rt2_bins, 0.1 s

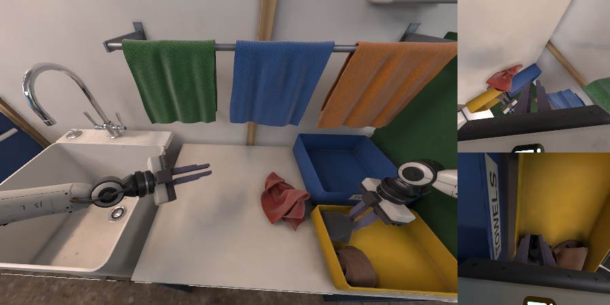R 350 -424 808, -11 15 -98, -99 6 12, 20. L 470 75 955, 50 -80 -32, 81 30 50, 13. Base. Head 0 45. Camera 151 0 1357, 71 0 -71, 0 -100 0

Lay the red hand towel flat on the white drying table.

0 127 124 129 127 128 128 214 128 128 128 128 128 128 229 128 128 128 128 128
